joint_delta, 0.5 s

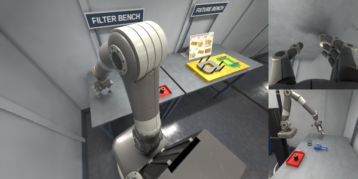R joints 0 8 6 126 -10 28 -92, 567 54 968, 38 4 -93, -7 100 1, 68, tips 0 -46 176, 30 44 178, 0 45 178, -30 44 178. Torso joints 705. Camera 4 114 1569, 53 -35 -77, -56 -83 0

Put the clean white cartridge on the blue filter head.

R470544525461490475499501t500499500i500500500m500500500r500500500
